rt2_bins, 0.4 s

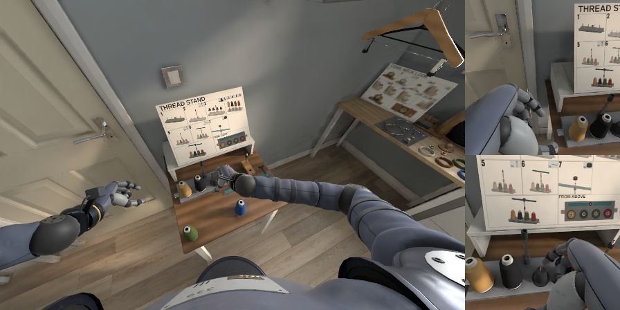R 477 31 163, 6 55 -84, 99 -10 0, 47, tips 15 4 124, 15 89 125, 6 44 74, -10 42 64, -22 39 58. L 391 286 271, 28 -50 -82, -87 -50 1, 27, tips 15 -18 124, 15 -76 125, 6 -43 74, -10 -40 66, -21 -40 59. Base. Camera 126 -8 766, 63 -7 -77, -10 -99 0

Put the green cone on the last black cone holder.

0 64 167 125 127 127 136 132 128 128 128 128 128 128 128 128 128 128 127 128 128 128 128 128 128 128 128 128 128 184 128 128 128 128 128 128 128 128 128 128 128 128 128 128 128 128 128 128
